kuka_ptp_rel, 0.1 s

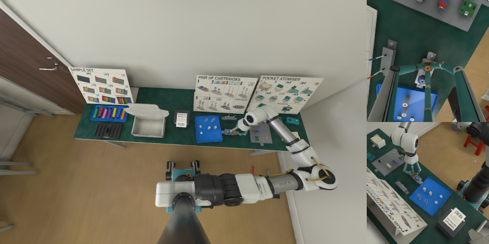R joints -18 94 22 114 -88 86 40, 412 -410 32, 0 0 -100, -97 26 0, 15, tips 0 -14 199, 11 6 200, -12 7 200. Torso joints 244. Base. Camera 151 -12 941, 36 0 -93, -2 -100 -1

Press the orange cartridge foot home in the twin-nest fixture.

PTP_REL {A1 0.11, A2 -0.10, A3 0.01, A4 -0.02, A5 0.01, A6 0.15, A7 1.44}
GRIP(0.0)
